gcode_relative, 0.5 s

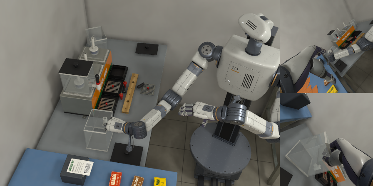R 650 -519 157, -25 -59 -76, 46 -77 44, 0, tips 14 39 124, 23 53 124, 4 53 125, -11 43 56, -22 42 51. L 573 -88 458, 0 -36 -93, 0 93 -36, 96, tips 15 12 123, 21 -106 124, 4 -106 125, -13 -107 122, -28 -104 102. Base. Camera 1433 153 1527, -59 -35 -73, -52 85 1

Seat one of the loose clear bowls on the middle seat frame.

T1 G91 G1 X-1.6 Y-2.3 Z-16.0 A-1.1 B4.0 C-0.8 S0.0
